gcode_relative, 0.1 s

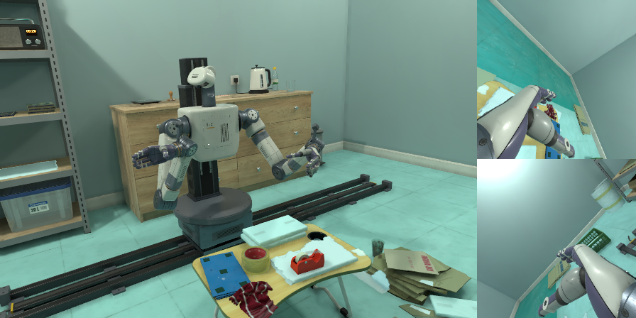R 429 -431 691, 87 -50 -2, -50 -87 0, 96, tips 15 -12 123, 21 106 124, 4 106 125, -13 107 122, -28 104 102. L 623 106 613, 1 -100 -8, -98 -3 18, 96, tips 15 12 123, 21 -106 124, 4 -106 125, -13 -107 122, -28 -104 102. Base. Camera 1567 -718 978, -83 48 -27, 51 86 -5

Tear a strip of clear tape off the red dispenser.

T1 G91 G1 X-0.3 Y0.0 Z-7.8
T2 G91 G1 X-0.1 Y-0.1 Z-7.4
